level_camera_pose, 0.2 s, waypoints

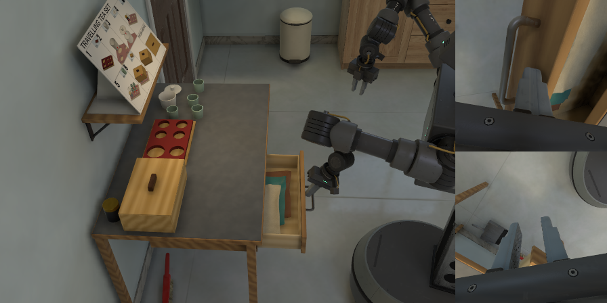R 463 1151 1573, -7 100 6, 73 9 -68, 26. L 230 1364 1213, -50 87 5, -86 -50 8, 0. Base. Camera 2083, -4 68 73, 100 6 0
R616788643493600506573509432026 L557841553450587505414450508000 B500500500

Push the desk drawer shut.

R616788643494600506573509432026 L551841554451587504413451509004 B499500500
